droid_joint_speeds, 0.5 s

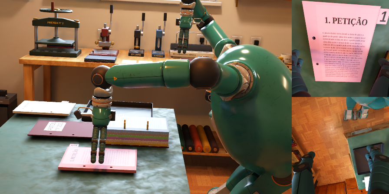R joints 137 89 -54 125 136 -112 -10, 308 -226 280, 0 0 -100, 0 100 0, 126, tips 0 -75 146, 12 74 147, -12 74 147. L joints 74 108 -54 93 106 -80 111, 453 528 41, 1 -1 -100, 23 -97 1, 126, tips 0 98 129, 12 -98 131, -12 -96 132. Torso joints 366. Base. Camera 69 1699 538, 20 -95 -25, -97 -22 5

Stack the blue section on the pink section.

[0.00, 0.00, 0.00, 0.00, 0.00, 0.00, 0.00, 0.00, 0.000, 0.000, 0.000, 0.000, 0.000, 0.000, 0.000, 0.000, 0.000, 0.20, 0.06, 0.26, 0.28, 0.07, -0.37, 0.35, 0.00, 0.000, 0.000, 0.000, 0.000, 0.000, 0.000, 0.000, 0.000, 0.000, 0.000, 0.000, 0.000, 0.000]
